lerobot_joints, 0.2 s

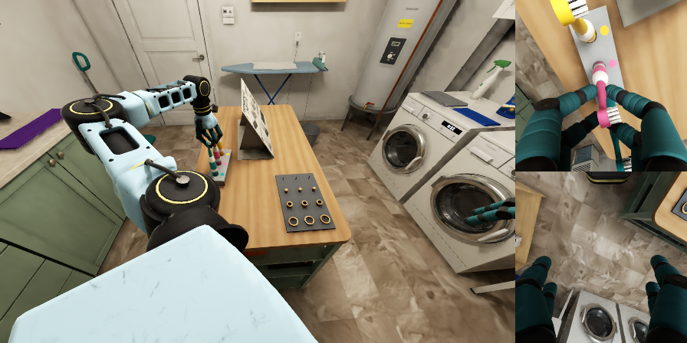R joints 108 12 -96 57 -74 97 135, 564 -73 287, 0 0 -100, 0 100 0, 112, tips 19 -66 131, 19 66 131, -19 66 131, -19 -66 131. L joints 74 115 -81 83 99 -85 98, 233 672 168, 2 -2 -100, 64 -77 3, 6, tips 19 11 130, 19 -11 130, -19 -5 128, -19 6 128. Torso joints 753. Base. Head 59 45. Camera 94 69 595, 36 60 -71, 86 -52 0
{"right_j1.pos": 107.7, "right_j2.pos": 11.9, "right_j3.pos": -96.2, "right_j4.pos": 56.8, "right_j5.pos": -74.1, "right_j6.pos": 97.4, "right_j7.pos": 135.1, "right_grip.pos": 100, "right_thumb_x.pos": 18.6, "right_thumb_y.pos": -65.8, "right_thumb_z.pos": 131.2, "right_index_x.pos": 18.6, "right_index_y.pos": 65.7, "right_index_z.pos": 131.2, "right_middle_x.pos": -18.6, "right_middle_y.pos": 65.7, "right_middle_z.pos": 131.2, "right_ring_x.pos": -18.6, "right_ring_y.pos": -65.7, "right_ring_z.pos": 131.2, "left_j1.pos": 74.0, "left_j2.pos": 115.2, "left_j3.pos": -81.1, "left_j4.pos": 83.5, "left_j5.pos": 99.2, "left_j6.pos": -84.9, "left_j7.pos": 97.8, "left_grip.pos": 5, "left_thumb_x.pos": 18.6, "left_thumb_y.pos": 11.3, "left_thumb_z.pos": 130.0, "left_index_x.pos": 18.6, "left_index_y.pos": -10.9, "left_index_z.pos": 129.7, "left_middle_x.pos": -18.6, "left_middle_y.pos": -5.4, "left_middle_z.pos": 128.2, "left_ring_x.pos": -18.6, "left_ring_y.pos": 5.8, "left_ring_z.pos": 128.2, "t1.pos": 752.5, "forward.pos": 0.0, "left.pos": 0.0, "turn_left.pos": 0.0, "pan.pos": 58.8, "tilt.pos": 45.4}

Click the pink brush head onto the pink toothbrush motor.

{"right_j1.pos": 107.7, "right_j2.pos": 11.3, "right_j3.pos": -96.3, "right_j4.pos": 56.1, "right_j5.pos": -74.1, "right_j6.pos": 97.6, "right_j7.pos": 134.9, "right_grip.pos": 100, "right_thumb_x.pos": 18.6, "right_thumb_y.pos": -65.8, "right_thumb_z.pos": 131.2, "right_index_x.pos": 18.6, "right_index_y.pos": 65.7, "right_index_z.pos": 131.2, "right_middle_x.pos": -18.6, "right_middle_y.pos": 65.7, "right_middle_z.pos": 131.2, "right_ring_x.pos": -18.6, "right_ring_y.pos": -65.7, "right_ring_z.pos": 131.2, "left_j1.pos": 73.8, "left_j2.pos": 114.5, "left_j3.pos": -83.0, "left_j4.pos": 82.9, "left_j5.pos": 99.5, "left_j6.pos": -83.3, "left_j7.pos": 97.5, "left_grip.pos": 0, "left_thumb_x.pos": 18.6, "left_thumb_y.pos": -5.7, "left_thumb_z.pos": 122.1, "left_index_x.pos": 18.6, "left_index_y.pos": 15.1, "left_index_z.pos": 115.7, "left_middle_x.pos": -18.6, "left_middle_y.pos": 14.6, "left_middle_z.pos": 116.2, "left_ring_x.pos": -18.6, "left_ring_y.pos": -14.2, "left_ring_z.pos": 116.2, "t1.pos": 751.9, "forward.pos": 0.0, "left.pos": 0.1, "turn_left.pos": 0.0, "pan.pos": 58.8, "tilt.pos": 45.4}
